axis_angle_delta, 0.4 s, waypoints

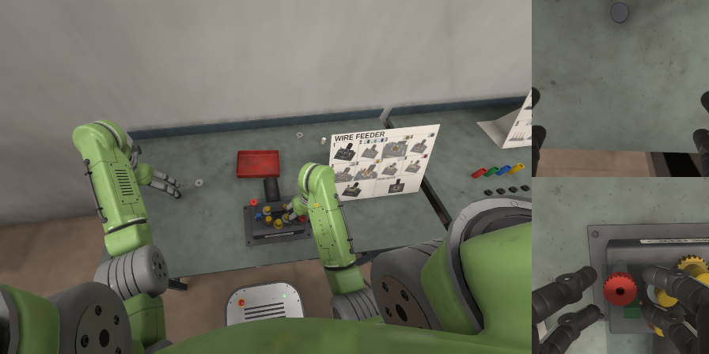R 353 -175 124, 0 0 -100, 1 100 0, 36, tips 18 -26 147, 18 26 147, -18 26 146, -18 -26 146. L 467 311 221, 0 0 -100, 0 -100 0, 126, tips 18 74 147, 18 -74 147, -18 -74 147, -18 74 147. Base. Head -8 58. Camera 100 -9 827, 52 -7 -85, -14 -99 0

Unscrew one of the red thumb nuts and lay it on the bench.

right position: 1.2 -0.1 0.0; rotation: 0.25 -0.17 0.95 0.5; gripper: 3.6; thumb: 0.0 0.0 0.0; index: 0.0 0.0 0.0; middle: 0.0 0.0 0.0; ring: 0.0 0.0 0.0
left position: 0.1 0.0 0.0; rotation: 0.87 0.50 -0.08 0.2
base: 0.0 0.0 -0.1
head: -0.1 -0.2
